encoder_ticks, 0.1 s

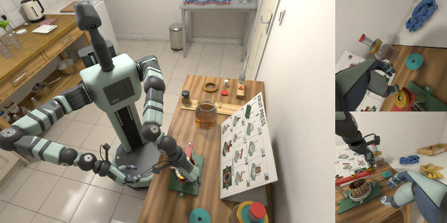R joints 116 62 51 119 8 7 -15, 521 -118 150, 5 82 -56, 100 -7 -1, 30, tips 12 18 104, 20 61 106, 5 61 105, -8 34 55. L joints 111 -17 40 36 63 -20 -8, 675 41 143, -1 0 -100, -92 -40 1, 29, tips 6 -23 103, 20 -64 105, 5 -64 105, -8 -34 55. Torso joints 664. Base. Camera 920 -128 894, -61 29 -74, 53 84 -10
3364,2751,2627,3402,2138,2133,1875,30,12,18,104,20,61,106,5,61,105,-8,34,55,3312,1856,2506,2452,2763,1818,1955,29,6,-23,103,20,-64,105,5,-64,105,-8,-34,55,664,0,0,2048

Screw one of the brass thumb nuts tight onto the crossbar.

3366,2752,2627,3406,2139,2136,1876,30,12,18,105,20,61,106,5,60,105,-9,33,55,3342,1877,2564,2549,2785,1876,1996,31,15,-20,104,20,-63,106,5,-64,105,-8,-34,55,664,0,0,2047
